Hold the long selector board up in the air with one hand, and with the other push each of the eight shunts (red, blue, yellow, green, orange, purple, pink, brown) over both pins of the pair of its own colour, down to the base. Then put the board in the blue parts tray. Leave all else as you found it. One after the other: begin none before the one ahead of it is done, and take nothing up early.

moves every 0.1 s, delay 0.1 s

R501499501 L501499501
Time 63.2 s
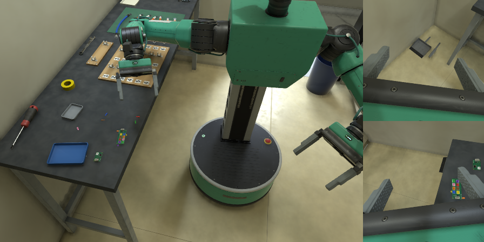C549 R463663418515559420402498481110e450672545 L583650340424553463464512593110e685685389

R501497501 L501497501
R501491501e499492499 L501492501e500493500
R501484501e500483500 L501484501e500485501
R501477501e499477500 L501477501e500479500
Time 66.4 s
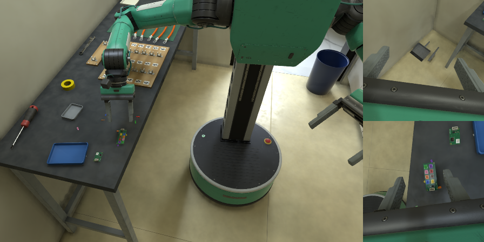C549 R444686409501587451400500498064e441651529 L583621340424553463464512593110e685657389

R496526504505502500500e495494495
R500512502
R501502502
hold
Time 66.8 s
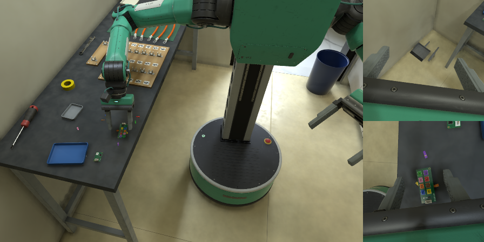C549 R442697410500590457400500501064e439648527 L583621340424553463464512593110e685657389

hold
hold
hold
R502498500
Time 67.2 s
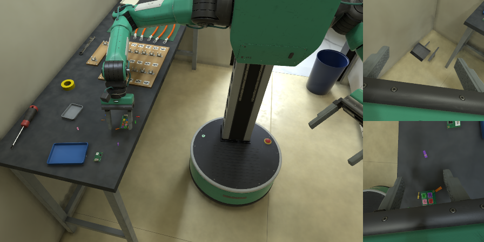C549 R442696410500590457400500501064e439648527 L583621340424553463464512593110e685657389

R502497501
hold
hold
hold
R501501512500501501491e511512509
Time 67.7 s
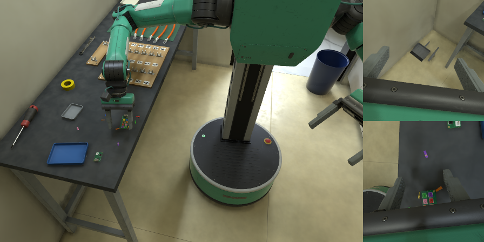C549 R442696410500590457400500501064e440648527 L583621340424553463464512593110e685657389

R502503526e524523521
R502504538500502500500e537530531
R502505543501502500500e543530533
R501505537e540526525
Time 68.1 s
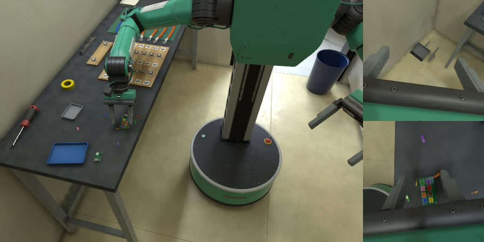C549 R443697420499590457400500502055e449657536 L583621340424553464464512593110e685657389

R501503525e530521515
R501501512500501500500e516512506
R501500504e504504501
hold
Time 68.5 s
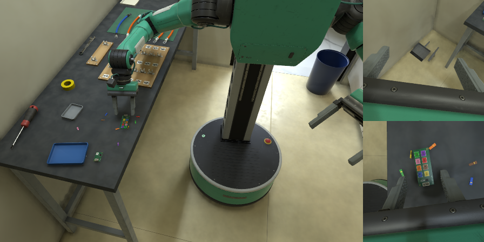C549 R443699431498591458400500504055e463666544 L583621340424553463464512593110e685657389

hold
hold
hold
R501500501
hold
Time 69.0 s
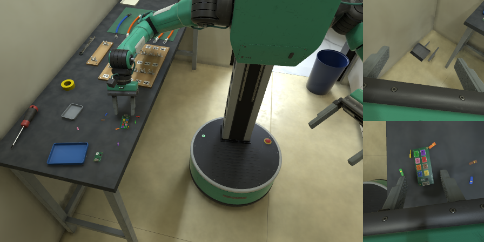C549 R443699431498591458400500504055e463666544 L583621340424553463464512593110e685657389

hold
hold
R500504501500500500487
R500509501
R500510501
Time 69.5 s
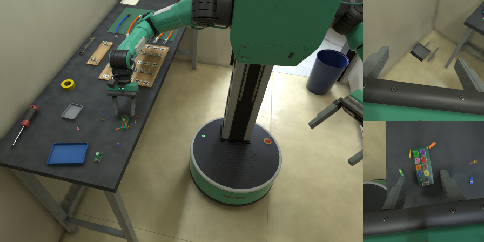C549 R443700431498591458400500504051e463666544 L583621340424553463464512593110e685657389

R501507500
R501504501
hold
hold
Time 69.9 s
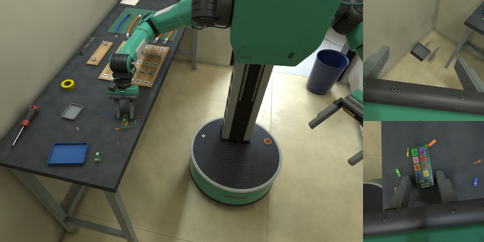C549 R443704431498591458400500504042e464667545 L583621340424553463464512593110e685657389

hold
R501500500
R501502500500499500500
R500504500
R500505501
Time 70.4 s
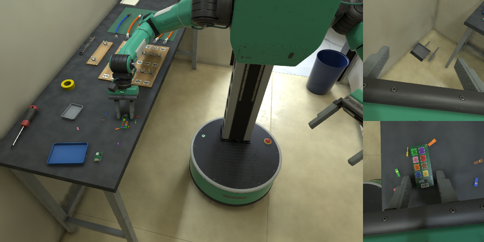C549 R443705431498591458400500503042e464667544 L583621340424553463464512593110e685657389

R501499501
hold
hold
hold
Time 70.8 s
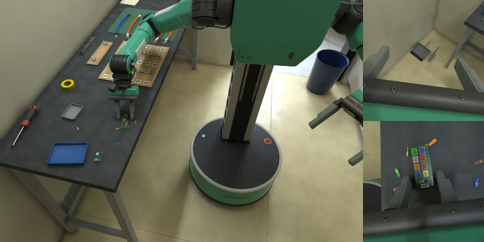C549 R443705431499591458400500503042e464667544 L583621340424553463464512593110e685657389

hold
hold
R500499501500500500495
hold
R501499501500500500495
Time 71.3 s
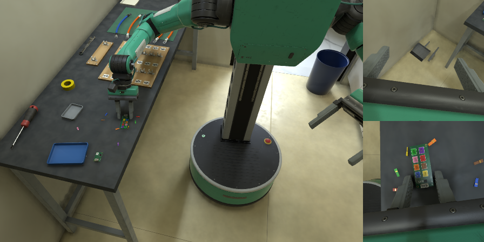C549 R442705431499591458400500503037e464667545 L583621340424553463464512593110e685657389

hold
R501499501500500500495
hold
R501499501500500500495
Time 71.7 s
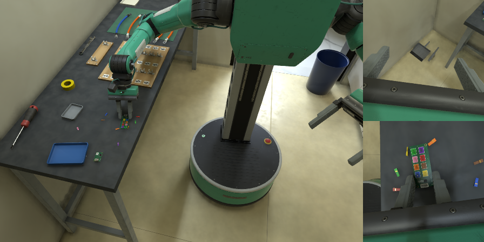C549 R443705431499591458400500503029e464667545 L583621340424553463464512593110e685657389

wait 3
R501493499 L491506505500502501460
R502486497 L481515510499504503460
R505481492500497500500 L471522514499506505460
R508478486500493500500 L466525517499507507472
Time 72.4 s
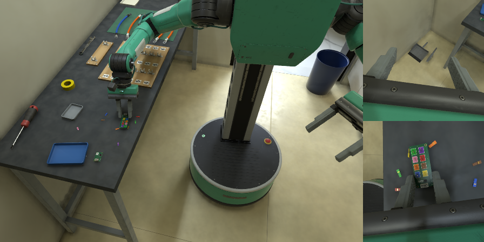C549 R443702431499591458400500503029e463667544 L578624342422552466467512594076e683660389

R510475481500488500500 L463527518500509508500
R513475477500485500500 L462528517500510508500
R515477474500481500500 L462528518500511509500
R516480472499478500500 L463527518500511509500
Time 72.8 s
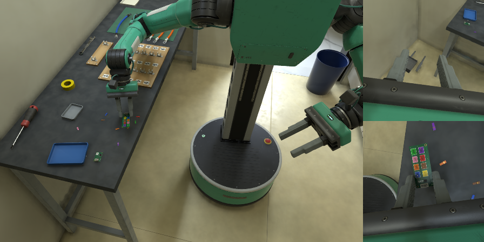C549 R447692423505591459401500487029e453663536 L562636348413543476478509597048e675671394

R516483473499476499500 L463527518500511510500
R516485474500476499500 L463526518501511510500e473526516
R517486474500476500500 L463526518502512510500e471523516
R518487473500476500500 L462526518502512510500e470520514
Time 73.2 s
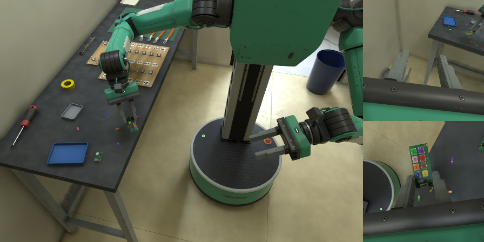C549 R453685411520591463411501454029e440655522 L545649356405530492493507600048e665682400

R519489473500476499500 L462526518502512509500e468517514
R519489474500476499500 L462526518502511508500
R521489474499476500500 L463525518503510508500
R523490474499477500500 L463524518503510508500
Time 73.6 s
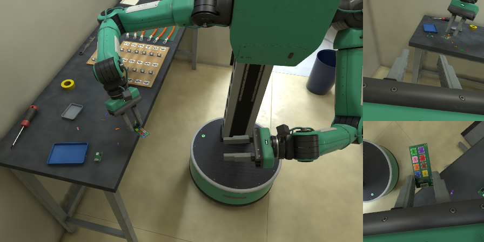C549 R461681399532591474433502425029e428640505 L528660363402517510511504599048e651690406

R522491476500480500500e484408448 L464523517503509507500
R522492478500483500500e496407445 L465521516503508506500
R524494480500487500500e505432448 L464520516502508506500
R524494481499489499500e509456453 L462520518502507505500
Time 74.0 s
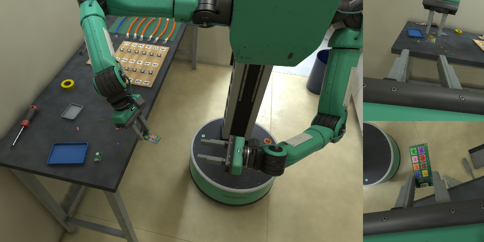C549 R470678388538591485459502409029e422605483 L512671370403505524524501597048e636694412

R521496486499493499500 L467515515502504503500
R517498492 L475508511
R511498497 L487503507
R505498500
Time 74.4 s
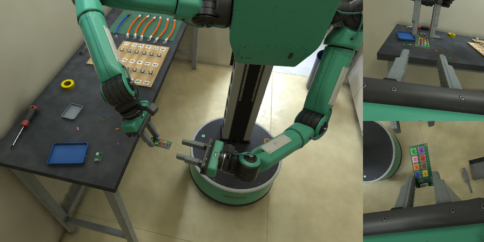C549 R478677381540591489469502405029e425591468 L497678375405499531531500595048e622693415

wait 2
R501499501
hold
L502498501
L502497501
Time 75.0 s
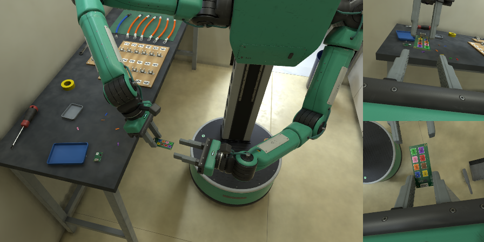C549 R480677381540591489469502405029e425591468 L496678376405500531531500595048e621693416

hold
hold
L494497502500500500494
L486496504
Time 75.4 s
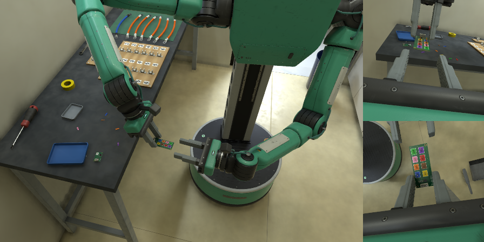C549 R480677381540591489469502405029e425591468 L496678376405500531531500595048e622693415

L479496506
L476497507499499501500
R501499501 L479497508e486491496
L486498506e493492493
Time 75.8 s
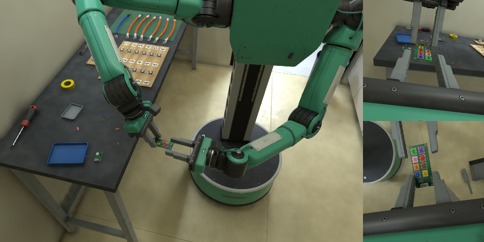C549 R479677381540591489469502405029e425591468 L488677378405499531531500595042e615691415

L495498502
L500499501
hold
L501499502500500500460
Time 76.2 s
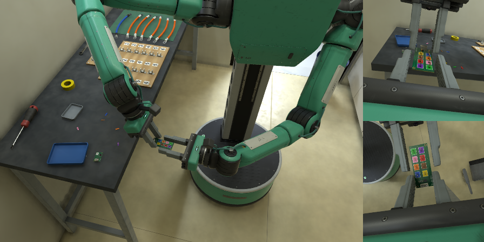C549 R480677381540591489469502405029e426591468 L484677379405499530530501595042e613689414

L501499501500500500460
L501499501500500500470
hold
hold
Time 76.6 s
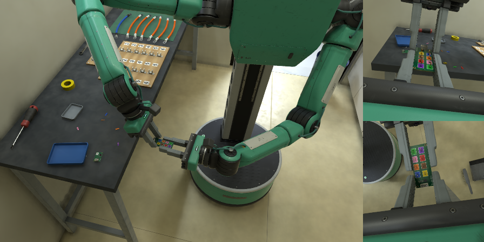C549 R480677381540591489469502405029e426591468 L484677379405499530530500595029e613689414

hold
R501498501500500500515
hold
R501499501
hold
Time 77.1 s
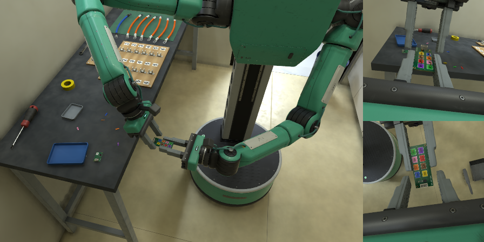C549 R480677381540591489469502405044e426591468 L484677379405499530530500595029e613689414

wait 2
R496492503
R489485505
R480480509 L501498502
R472478512500502501495
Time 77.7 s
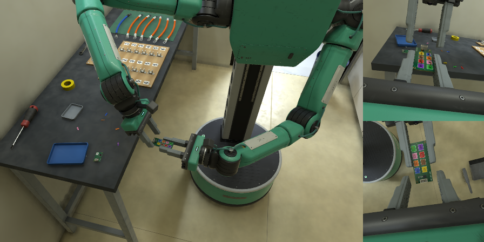C549 R477674381540591489469502405044e425592471 L484677379405499530530500595029e613689414

R467475514499513504500e492548541
R465474516497526507495e495576548
R464474520496536508500e504587543 L501499501505500498500
R466474522496540508495e511576532 L502499501512500496500
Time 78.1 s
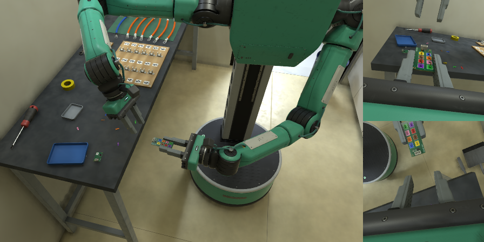C549 R463664387533592480452498413035e422614489 L484677379405499530530500595029e613689414

R469478525497542506500e514557524 L503500501519500494500
R473481529497543505496e514542522 L502500501523501493500
R478488534497543503500e515536521 L501499502525501492500
R483494537498544500500e515532519 L501499503526500491500
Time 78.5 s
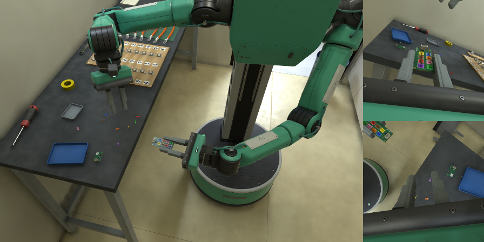C549 R449654397506592462411488456026e428641501 L484677379405500530529474592029e614689413

R491503538499544498500e514524520 L501499502526500491500
R498510538500543496500e511510525 L502499501526500491500
R502517535501542494500e507496528 L502500502525500491500
R505521532501542492500e504488528 L502500502525500492500
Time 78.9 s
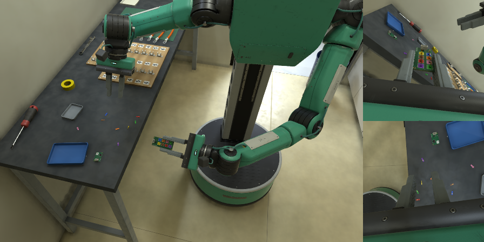C549 R444655413484592463402490519026e434652511 L484677380405500531524436573029e615688411

R508525528502541490500e503490521 L501499502521500493500
R510529525503541488500e504496515 L501500501515500495500
R510532522503540487500e504495512 L501499501508500497500
R510535520504540487500e504500510 L501500501503500499500
